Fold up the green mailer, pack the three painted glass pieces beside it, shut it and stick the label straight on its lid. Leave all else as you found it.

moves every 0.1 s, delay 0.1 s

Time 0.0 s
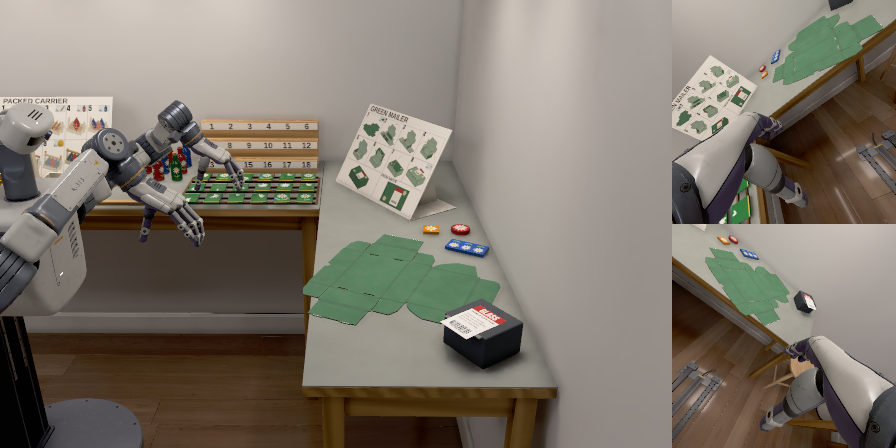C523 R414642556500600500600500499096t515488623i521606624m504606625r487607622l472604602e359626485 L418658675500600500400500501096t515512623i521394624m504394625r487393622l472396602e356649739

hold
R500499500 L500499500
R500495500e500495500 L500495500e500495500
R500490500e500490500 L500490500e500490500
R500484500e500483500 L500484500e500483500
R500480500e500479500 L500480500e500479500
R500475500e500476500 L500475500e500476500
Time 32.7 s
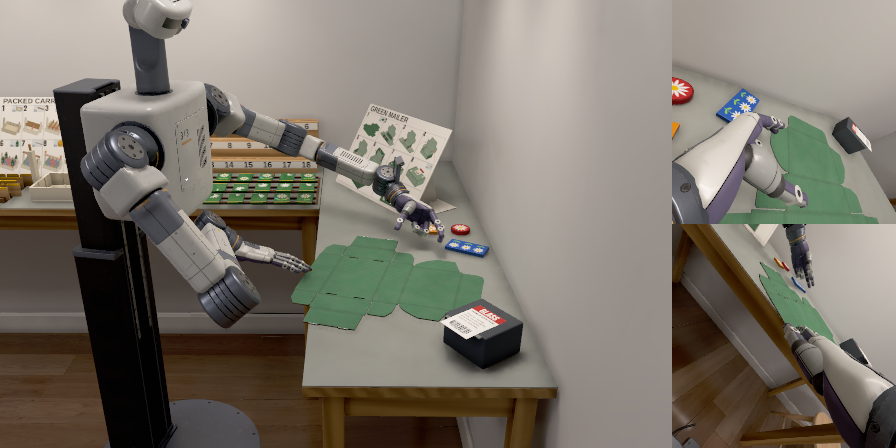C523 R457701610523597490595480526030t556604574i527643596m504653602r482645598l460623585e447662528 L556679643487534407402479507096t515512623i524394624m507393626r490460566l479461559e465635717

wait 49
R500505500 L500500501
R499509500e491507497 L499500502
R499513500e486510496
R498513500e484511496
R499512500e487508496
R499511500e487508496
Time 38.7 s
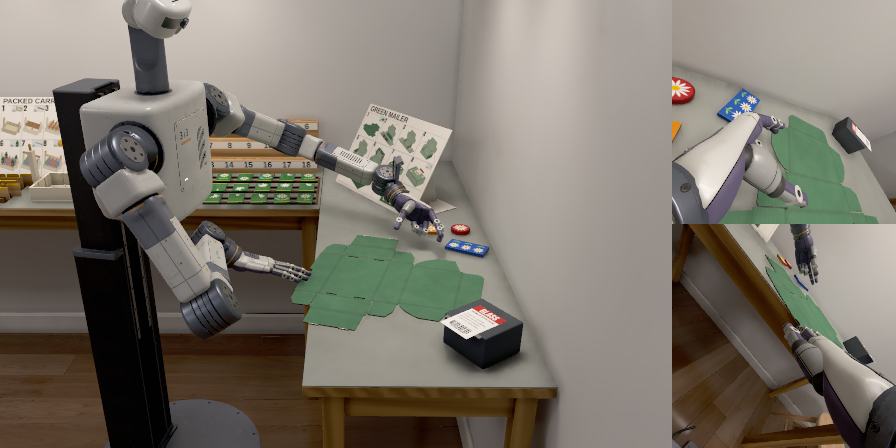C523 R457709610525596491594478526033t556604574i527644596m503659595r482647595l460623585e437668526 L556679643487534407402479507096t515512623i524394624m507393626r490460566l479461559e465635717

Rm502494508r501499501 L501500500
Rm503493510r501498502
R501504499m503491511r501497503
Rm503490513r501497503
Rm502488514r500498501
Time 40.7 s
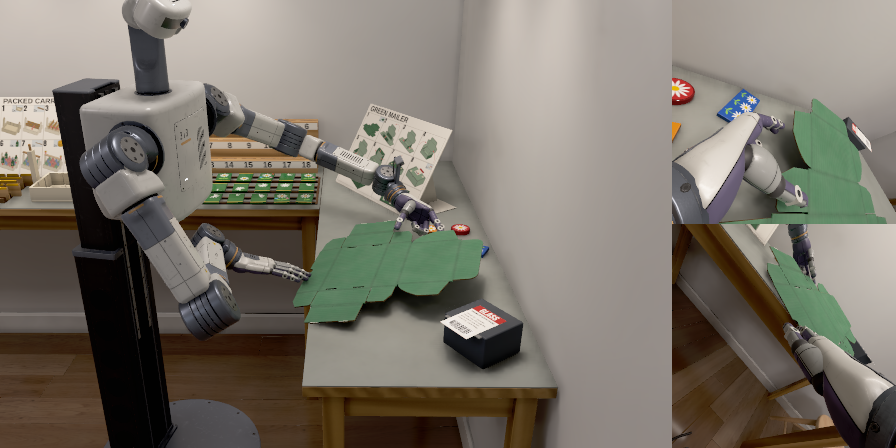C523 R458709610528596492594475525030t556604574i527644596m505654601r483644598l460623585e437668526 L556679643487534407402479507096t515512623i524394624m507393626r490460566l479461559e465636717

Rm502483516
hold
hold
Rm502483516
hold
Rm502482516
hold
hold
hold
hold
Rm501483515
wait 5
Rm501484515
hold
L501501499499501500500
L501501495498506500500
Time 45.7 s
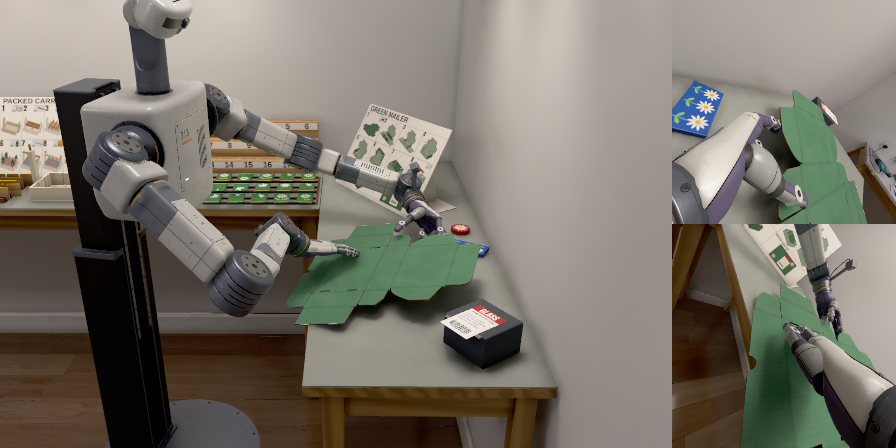C523 R493699614525597504568480571030t556604574i527644596m504653602r483645597l460623585e455646513 L555679635456524413410483540096t515512623i523394624m507393626r490460566l479461559e477642699

R499518500500500500500 Li501501500
R499518500i500500499
R500518499i500501499m502498503r500499501
R499519499i500501499 Li502500500
R499519500i500499501m503496505e499504503
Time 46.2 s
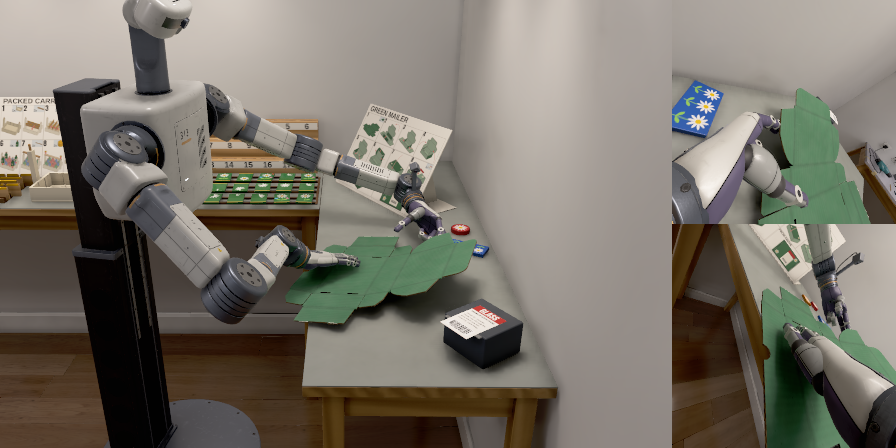C523 R494706615526596506567478570033t556604574i527646594m502657597r482646596l460623585e451651513 L555679635456524413410482540096t515512623i523395624m507393626r490460566l479461559e477642699

R499516500i500499501r500499502
Ri501497503m504494507
Rt499500500i501496505m505494508r501498503 Li502502501
Rt501500501i501495506m506493509r501497504 Li502503501
Ri501493509m506492509 Li502505501
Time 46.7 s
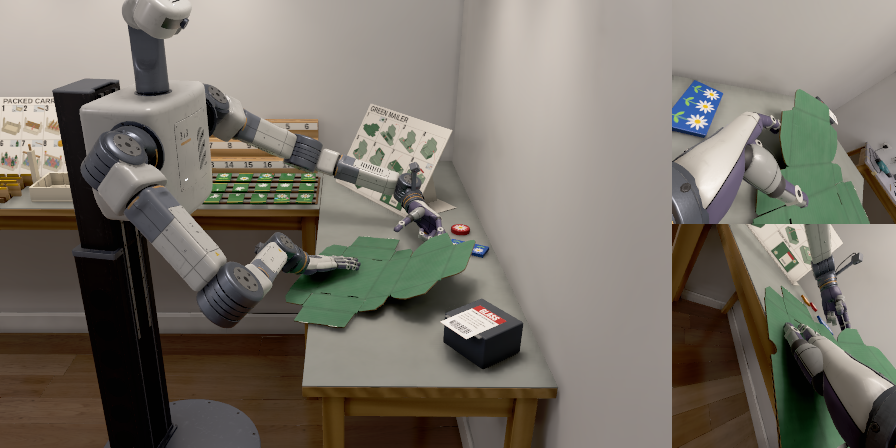C523 R494708615528596508567475570034t556604574i526648591m502658596r481647595l460623585e450652513 L555679635456524413410482540096t515512623i523395624m507393626r490460566l479461559e477642699

Ri501492509m506490512r502497504
Rt499500501i501492509m506490512 Li502506502
Li502506502
Ri501491510m506490511 Li501507502
Rm507491510 Li501504501
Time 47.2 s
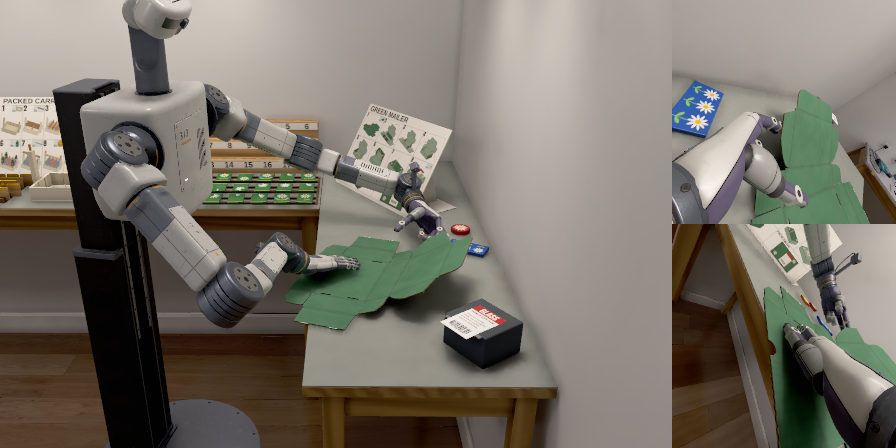C523 R494708615528596508567474570032t556604574i527646593m503656599r483645598l460623585e450652513 L555679635456524413410482540096t515512623i524401626m507393626r490460566l479461559e477642699

Ri501491510m507491510 Li501503501
Ri501493509m507490510r500498501 Li501501500
Ri501492509
Ri501491510m507489511r500498501 Li501501500
Rm507488512r500498502
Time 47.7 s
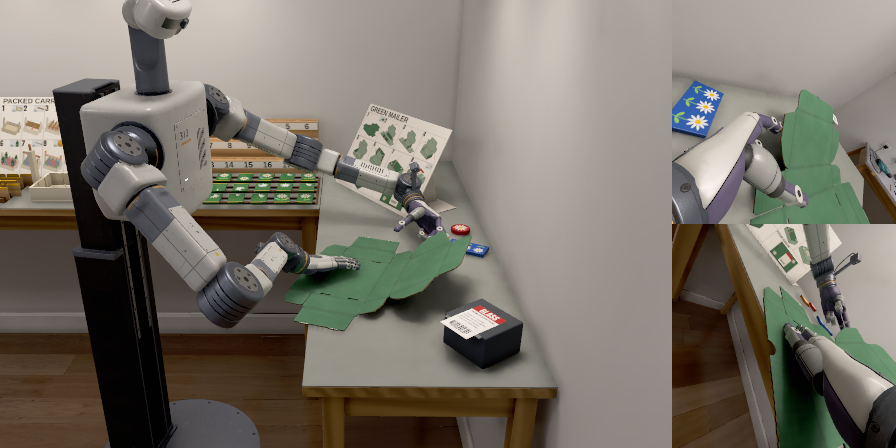C523 R494708615528596508567474570031t555604575i527646594m504655600r483643598l460623585e450652513 L555679635456524413410483540096t515512623i524402626m507393626r490460566l479461559e477642699

Ri500490511m507487512r500497503
Ri500489511 Li500501500
Ri500489511m507487512r500498502
Ri500489511m507487512 Li500502500
Rm507487513
Ri500489511m507488512r500500501
Rm507487513 Li501503501
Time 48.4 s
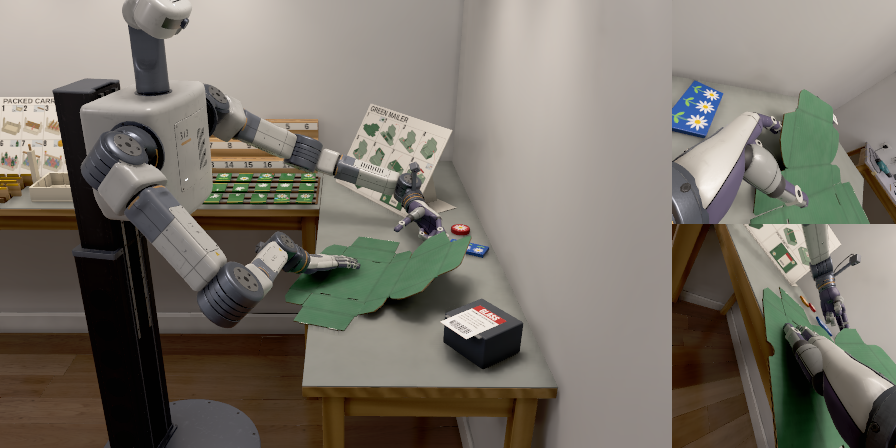C523 R494707615529595508567474570030t555604575i527644596m504654602r483642600l460623585e450652513 L555679635456524413410483540096t515512623i523401626m507393626r490460566l479461559e477642699

Rm507487512r500501499 Li501504501
Rr499502497
Ri500489512r499503497 Li501505501
Rr500502498
Ri500488512
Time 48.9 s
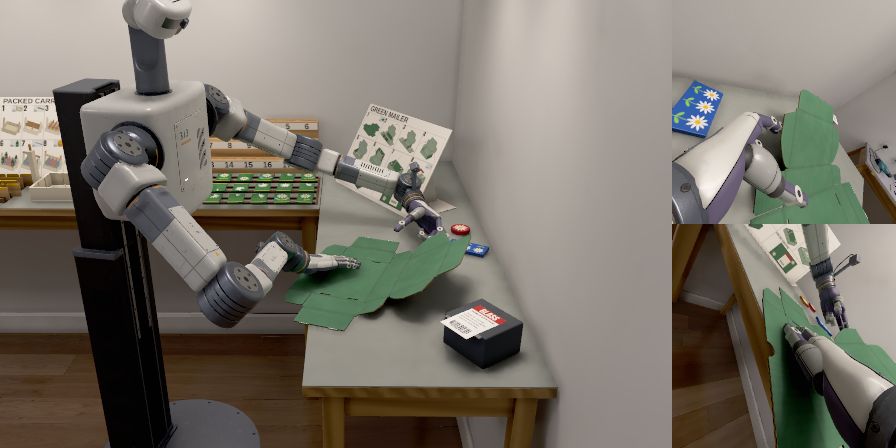C523 R494707615529595508567474569030t555604575i527644596m504653602r482645597l460623585e450652513 L555679635456524413410483540096t515512623i523403626m507393626r490460566l479461559e477642699

Ri500490510
Li500505501
Ri500490510m507488511
Ri500489510
hold
Ri499488511
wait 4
Ri500488512m507489511
hold
hold
Ri499488512
hold
hold
hold
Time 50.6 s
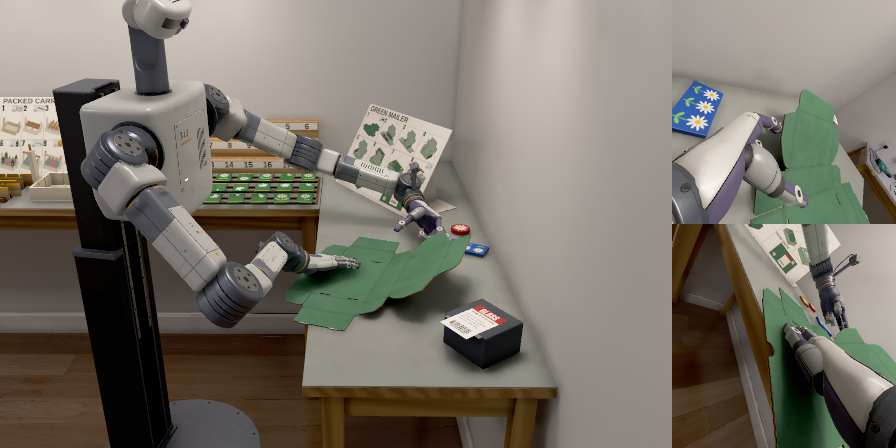C523 R494707615529595509567474569029t555604575i527643597m504653602r483645597l460623585e450652513 L555679635456524413410483540096t515512623i523404626m507393626r490460566l479461559e477642699

Ri499487512
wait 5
Ri500487512
hold
hold
hold
Rm508489510
hold
hold
Ri499488513
hold
Rm507489510
Ri499487513
Ri500488511
Ri500487512m506490509
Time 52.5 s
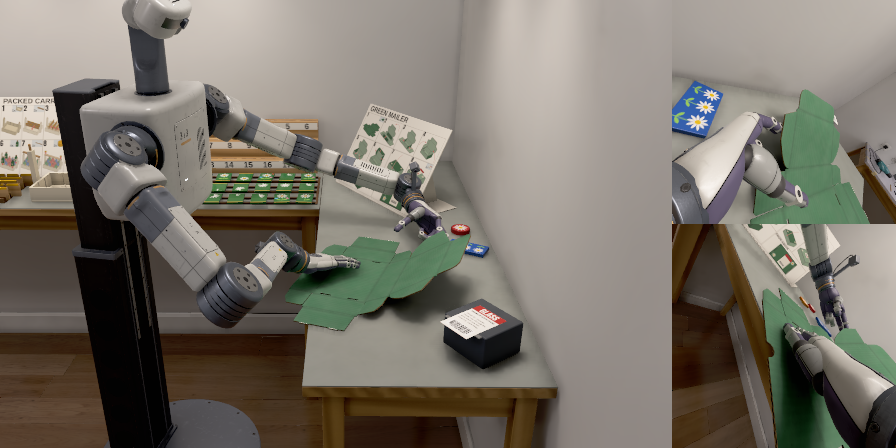C523 R494707615529595509567473569029t555604575i526643598m505652603r483645597l460623585e450652513 L555679635456524413410483540096t515512623i523404626m507393626r490460566l479461559e477642699

Ri500488511
Ri500489510m506490509
hold
Ri500488511m506490510
Rm506489511 L497499500503501501500
Ri500487512 L489495500510502503500
Rm505490510 L482491500516503504500i500503501
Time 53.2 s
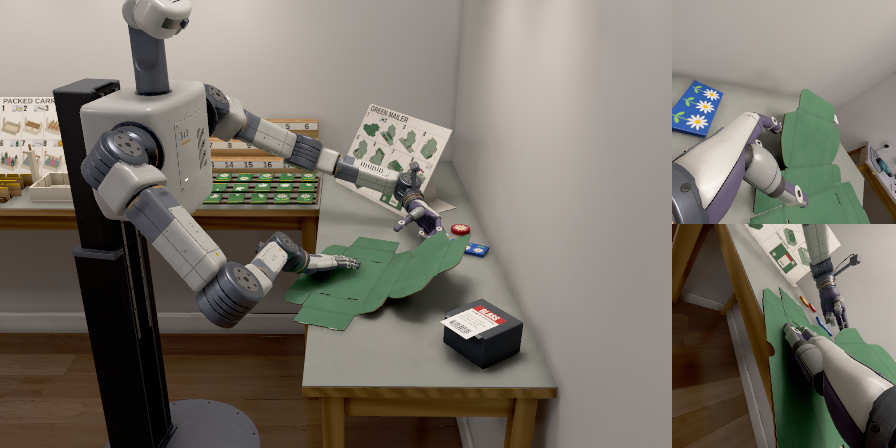C523 R494707615529595509567474570030t555604575i527644596m505653602r483645597l460623585e450652513 L553679635455528415411479540096t515512623i523404626m507393626r490460566l479461559e476640701

L478489499519504504500
L477489499520504504500i500504501
L477490499520504504500i500506501
L477490499519503504500i500505501
L475490500518504503500
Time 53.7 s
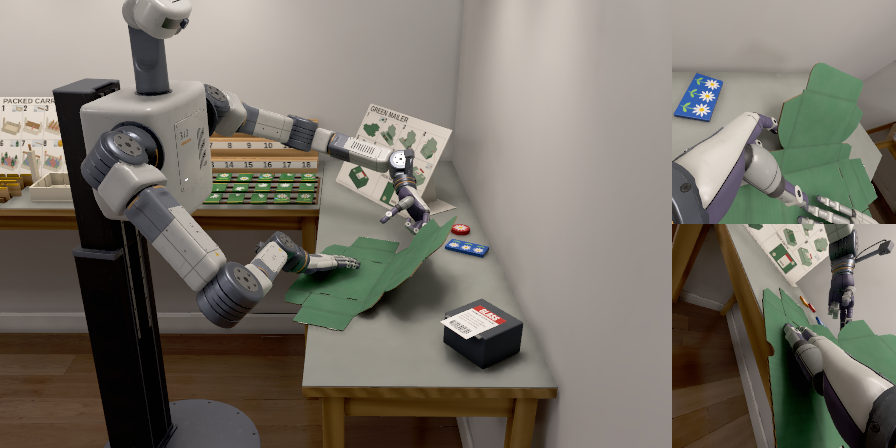C523 R494707615529595509567474569029t555604575i527643596m505653602r483645597l460623585e450652513 L543674636449549429415462535096t515512623i523403626m507393626r490460566l479461559e473628713

L473489502515504500500
L471489506508505495500
Ri500487512 L469492509503506491500i501505501
Rm504491510 L468494510501508489500i501504501
L468498510502509488500e477484521
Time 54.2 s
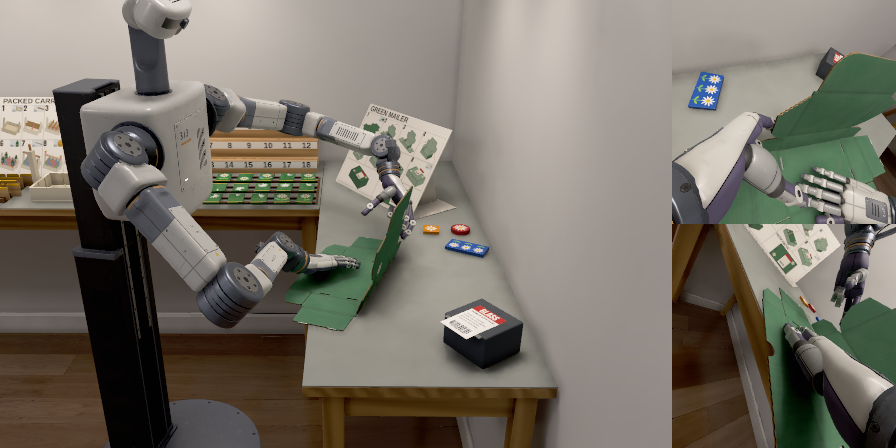C523 R494707615529595509567474569029t555604575i526643596m505653602r483645597l460623585e450652513 L530670639450563441413465536096t515512623i523402626m507393626r490460566l479461559e465620723

L468501509503510488500e478483519
Ri501487513m505491509 L469504509505512487500i501504501e479487516
Rm504492508 L471507509507513487500i501503501e481491513
L474510508508513486500e483492511
L476513507509512486500i500503500e486490509
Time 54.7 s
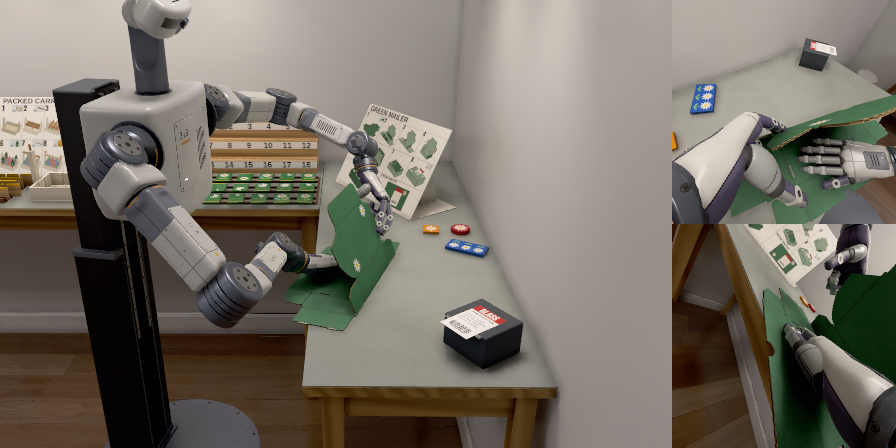C523 R494707615529595509567474569030t555604575i526644596m505654602r483645597l460623585e450652513 L516672644456578455415479548096t515512623i524400626m507393626r490460566l479461559e456614731

Ri501487512 L478514505508511486500i500503500
Rm504492508 L481515505508510487500i500501500
L486513504506508489500
Li500502501
Ri501487513m504491508 L498504501i500504501
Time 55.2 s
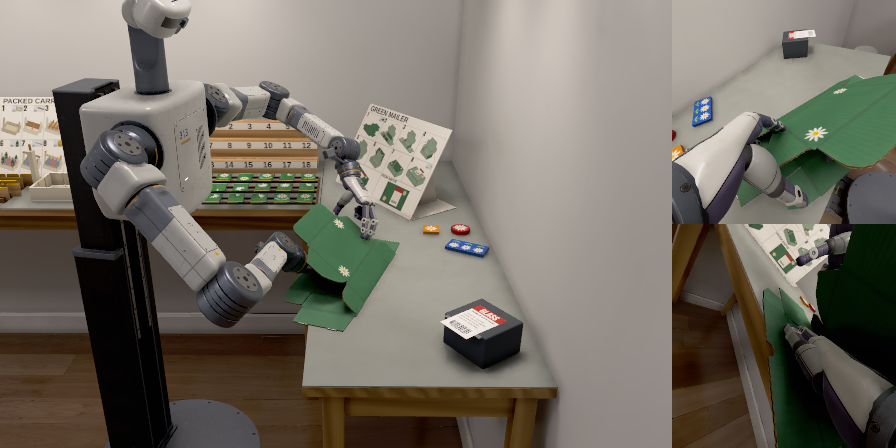C523 R494707615529595509567474570030t555604575i526644596m505654602r483645597l460623585e450652513 L509678647467589470419490558096t515512623i523399626m507393625r490460566l479461559e452611733

hold
L504500499499499503500
Ri501487512m504490509 L514493498498498507500i501504501
Ri501486513m504491509 L524488496497497509500i501505501
L533486496495498509500
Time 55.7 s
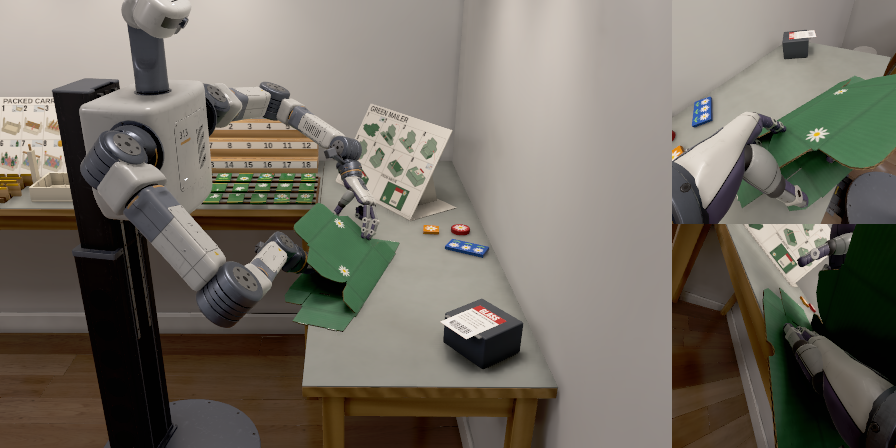C523 R494707615529595508567474570029t555604575i526644597m505653602r483645597l460623585e450652513 L511677646464588468419487557096t515512623i524402626m507393626r490460566l479461559e452611733

L537490498494500506500i500501500
L541496501494503503500
L542501506495506500500i499500500
Rm504491509 L542506511498509497500
R497506497 L540507518500512495500
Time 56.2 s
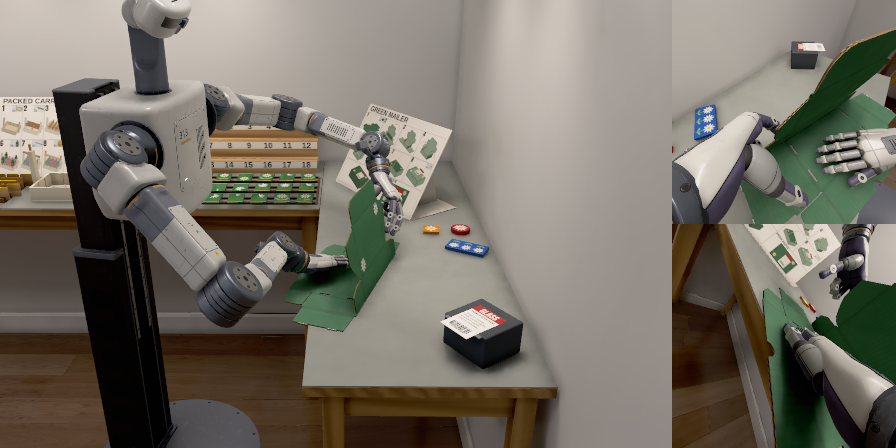C523 R494707615529595508567474570029t555604575i526644597m505653602r483645597l460623585e450652513 L530674647457582463423488563096t515512623i523403626m507393626r490460566l479461559e464620724

R495493496495501505500m503491510 L533507524502516493500i500498500
R494481496495502504500i502486512m503490510 L525504529503517492500i500493499
R494471496495503503500 L518501530505518491500i500492498e513498490
R493467498497505502500i500495504m500499501 L509496525507516489500e506492498
R491465499501509500500i499507495m498508493 L496490515509513487500
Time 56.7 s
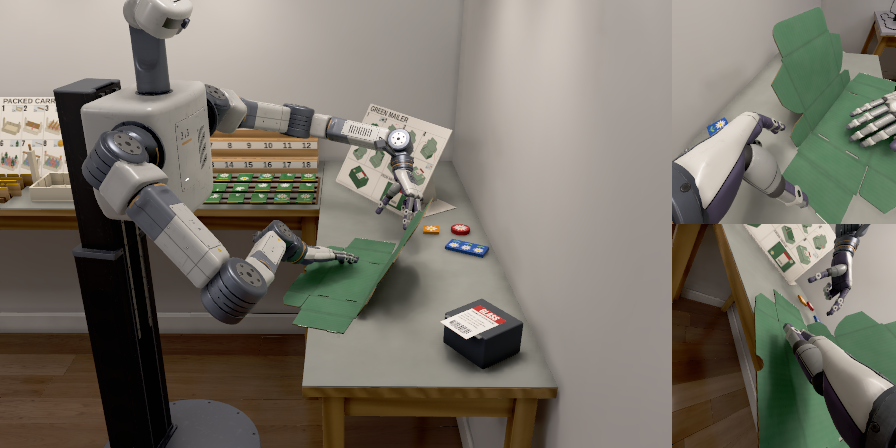C523 R492698614526597504570478568018t555604575i528630608m507644611r483645597l460623585e453648512 L541675659460589479441493580096t515512623i523395625m507393626r490460566l479461559e472622718

R488471499503514498500i499511491m497509491 L483485505511509485500
R486478498505517496500i499509492e491515508 L475482499512507484500
R486486499505518495500i499506494e489519512 L471482494512506484500
R487491499506519495500e487521514 L471483490510508485500
R488494500506519495500m500501499 L472487486508511486500
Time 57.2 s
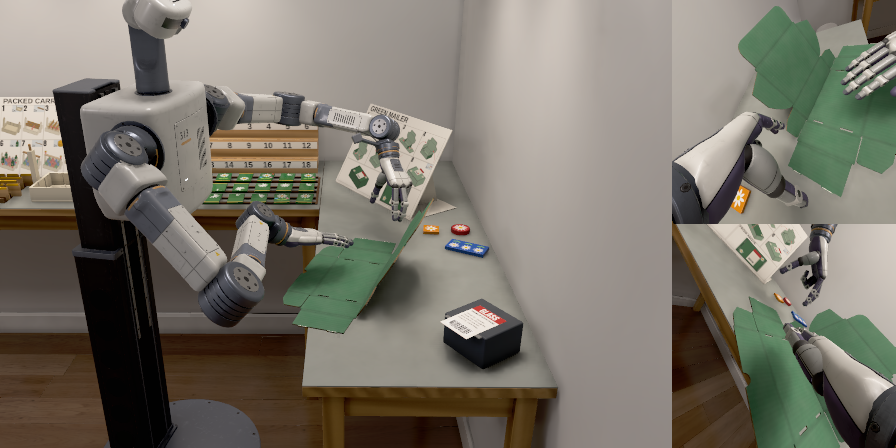C523 R486688613532595504584470546029t555604575i527643598m505653603r483645597l460623585e449655516 L532668660483598500450491586096t515512623i523395624m507393626r490460566l479461559e463614727

R488495500506519494500i500501499 L475493481506515488500
R487495500506519494500 L478499477503517491500
R486495500506519494500i500499500 L482504474500519495500
R487495500506519495500i500499500e486519523 L486507473498520498500
R488496500506519495500i500500499e484519524 L488509472498521499500
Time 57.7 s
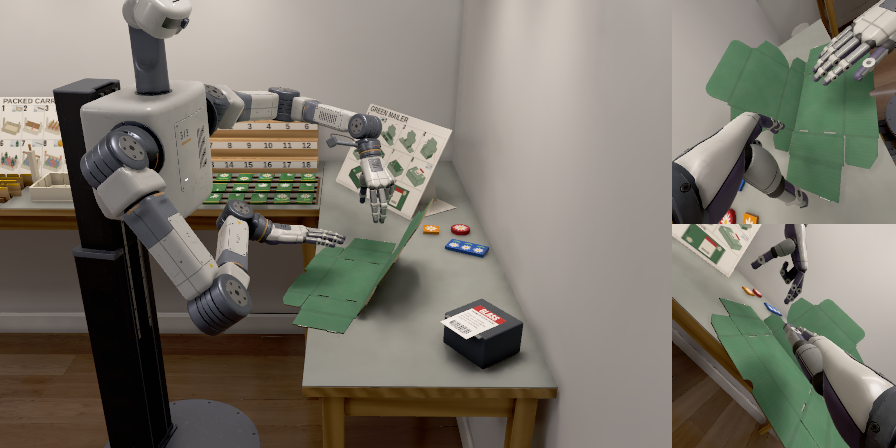C523 R480685613541591502590459515029t555604575i527643597m505654602r483645597l460623585e442665525 L522667650497600506474493596096t515512623i523395624m507393626r490460566l479461559e462614727

R490496500505516495500i500501499e483517521 L490510472498521500500
Re486512513 L489510472497521500500
L489510472497521500500
R501501499500501500500 L489510473497521500500
L490510472497521500500
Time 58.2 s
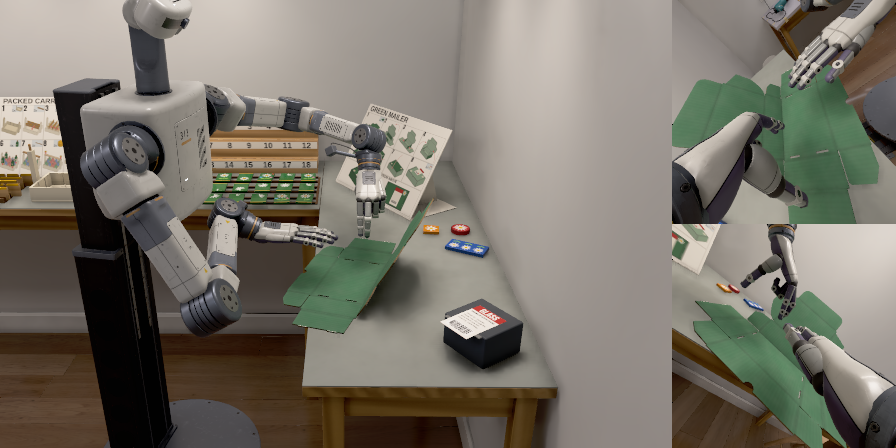C523 R478684613546589500589454500030t555604575i527644596m505654602r483645597l460623585e437670530 L518671638500600503504497600096t515512623i523395624m507393626r490460566l479461559e468619722

L490510473497520500500
L491509477498517500500
L494505486499510500500
hold
hold
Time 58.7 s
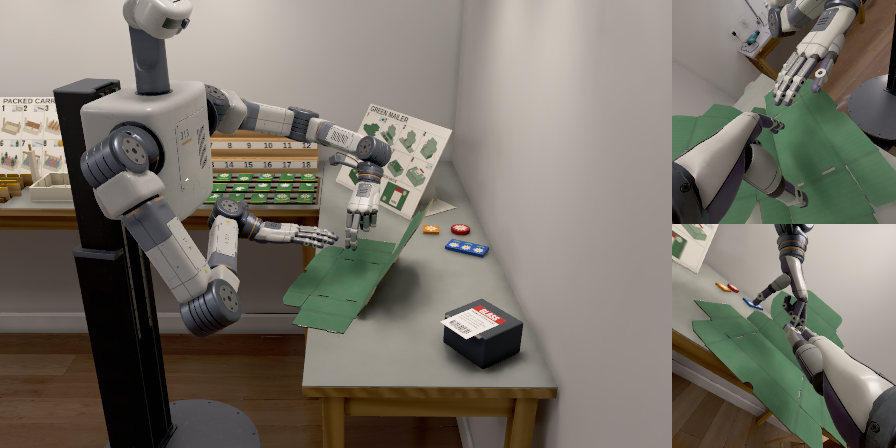C523 R478684613545589500589455499030t555604575i527644596m505654602r483645597l460623585e437670531 L514675628500600500529500596096t515512623i523395624m507393626r490460566l479461559e475625714

hold
hold
R500500500
R499500500
hold
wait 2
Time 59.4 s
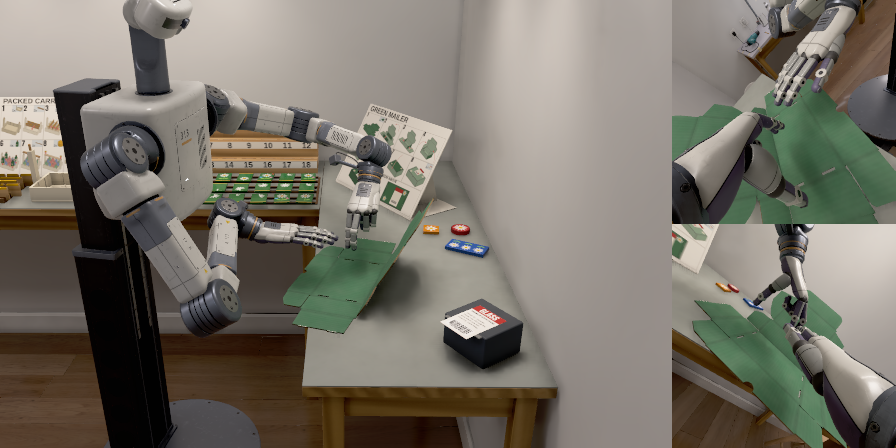C523 R478684613545589500589455500030t555604575i527644596m505654602r483645597l460623585e437670531 L514675628500600500529500596096t515512623i523395624m507393626r490460566l479461559e474625714

R500501500
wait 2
Rt502499500i500499501
Rt516486508i499492509m500495505r500495505l500499500
Rt523458526i498480519m501483514r501463522l501486511
Rt506429542i498471523m501466521r505416512l509445517
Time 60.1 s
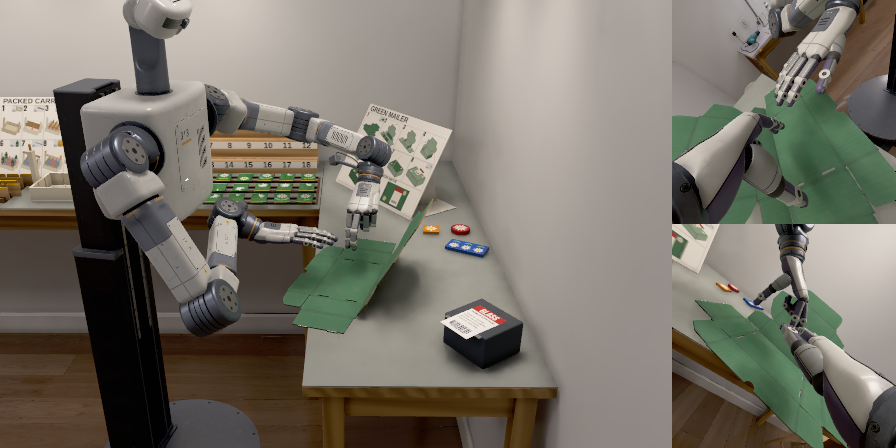C523 R478685613545589500589455500037t570590584i526636606m505647608r483634607l461619589e436670531 L514675628500600500529500596096t515512623i523395624m507393626r490460566l479461559e474625714

Rt466412542i498473518m502463517r507405470l516422491
Rt445424524i499481510m501474509r506437448l515436463
Rt455452506m501485502r503480458l514473459
Rt477477497l505497479
Rt491491498m500497500r500500496l501499494
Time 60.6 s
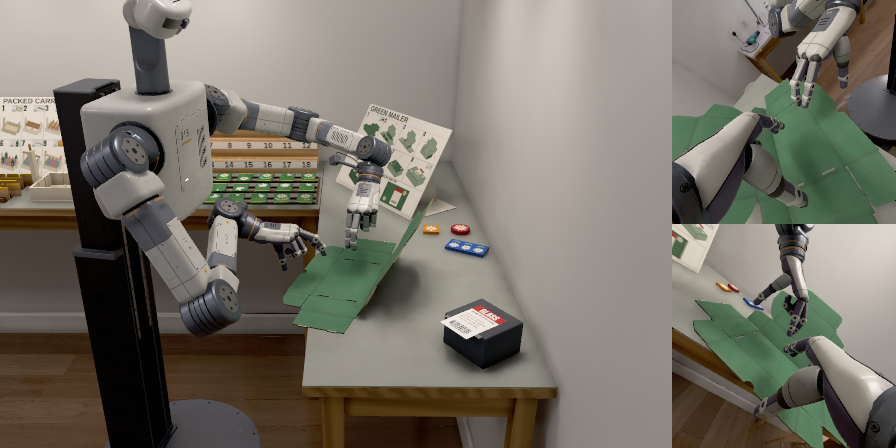C523 R478685613545589500589455500096t522491624i524606624m507607625r490540568l478539561e436670531 L514675628500600500529500596096t515512623i523395624m507393626r490460566l479461559e474625714

Rt493497499l501500498
Rl501500499
hold
hold
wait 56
R498501498500499500500t499512501i500493501m500492500 L502513498e501502498
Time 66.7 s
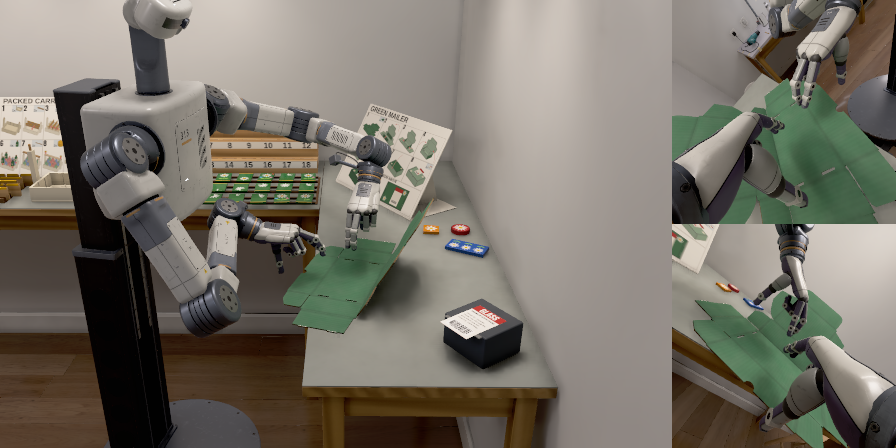C523 R478685613545589500589455500096t516488623i524606624m506606625r490540567l479539560e436670531 L514675628500600500529500596096t515512623i523395624m507393626r490460566l479461559e474625714

R495502496t499517501i500488501m500487500e491504495 L503526495e502507494
R493503495t500515501i500486501m500487501e486506493 L504536493500499500500
R493503495500499500500t500512500i500488500m500487500e485507494 L504536493
R496501496t500507500i500488500m500488500e491504496 L504532495
R498500498t500507500i500489500m500488500 L502528496
